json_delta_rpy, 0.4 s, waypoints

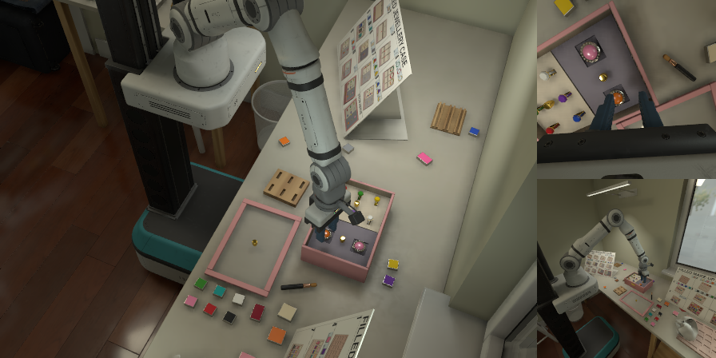R 522 -280 108, 5 -3 -100, -37 -93 1, 34. Base. Camera 677 -993 1279, -24 55 -80, 92 39 0

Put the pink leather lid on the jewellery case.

{"arm": {"position": {"x": -153.9, "y": -46.5, "z": -11.0}, "rotation": {"roll": 1.7, "pitch": 2.9, "yaw": 20.1}}, "base": {"forward": -0.1, "left": 0.0, "turn_left": 0.0}}
